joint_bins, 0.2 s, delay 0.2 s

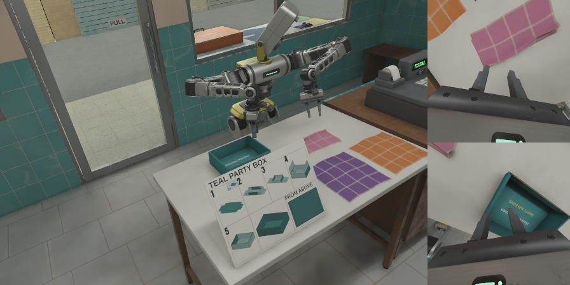R joints 132 70 -124 114 -79 86 -4, 397 -327 970, 10 -1 -100, 70 -71 7, 40. L joints 115 21 -107 111 92 -75 46, 419 32 952, 29 0 -96, -65 -74 -20, 41. Torso joints 348. Base. Camera 1422 -1055 1732, -76 37 -54, 50 86 -10

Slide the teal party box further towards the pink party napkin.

126 138 128 110 123 135 131 92 129 123 130 123 130 125 155 101 128 128 128 128
